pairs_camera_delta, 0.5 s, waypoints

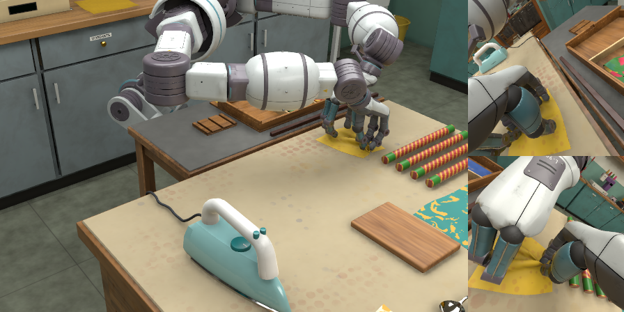R 366 -36 1606, -1 85 52, 86 -26 44, 0, tips 21 50 152, 30 67 154, 6 64 152. L 305 -87 1673, -1 86 51, 81 -29 51, 47, tips 21 -24 153, 30 -91 155, 6 -91 155. Base. Camera 808, 0 -86 -51

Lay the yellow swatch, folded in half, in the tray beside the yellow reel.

R: position x=+0 y=+0 z=+0 thumb thumb_x=+3 thumb_y=+20 thumb_z=-8 index index_x=-1 index_y=-15 index_z=-6 middle middle_x=+1 middle_y=-4 middle_z=-1 | L: position x=+0 y=+2 z=+0 rotation rx=+0.0 ry=-1.0 rz=-0.6 grip=+1 thumb thumb_x=+0 thumb_y=+0 thumb_z=+0 index index_x=+0 index_y=+0 index_z=+0 middle middle_x=+0 middle_y=+0 middle_z=+0 | base forward=+0 left=+0 turn_left=+0.0
